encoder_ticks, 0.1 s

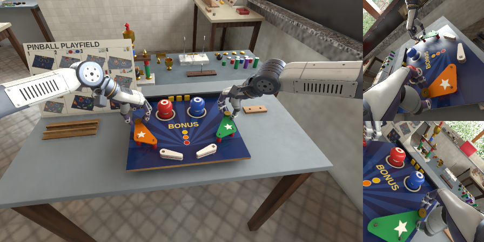R joints 112 52 -125 99 83 -39 32, 608 -242 892, -3 1 -100, 93 35 -2, 33, tips 15 23 124, 24 71 125, 6 71 125, -10 40 66, -21 39 60. L joints 92 35 -98 81 113 -52 -36, 610 88 893, 0 0 -100, -29 96 0, 34, tips 15 -22 124, 24 -71 125, 6 -71 125, -10 -40 66, -22 -39 60. Torso joints 616. Base. Head -7 44. Camera 131 -10 1331, 72 -9 -69, -12 -99 0
3319,2638,630,3179,2987,1607,2415,33,15,23,124,24,71,125,6,71,125,-10,40,66,-21,39,60,3095,2450,935,2974,3337,1457,1640,34,15,-22,124,24,-71,125,6,-71,125,-10,-40,66,-22,-39,60,616,0,0,2048,1968,2546

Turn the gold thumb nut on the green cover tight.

3238,2666,737,3111,3207,1594,2000,33,15,23,124,24,72,125,6,71,125,-10,40,66,-21,39,60,3173,2468,824,3069,3205,1582,1959,34,15,-23,124,24,-71,125,6,-72,125,-10,-40,66,-21,-39,60,615,0,0,2048,1966,2545
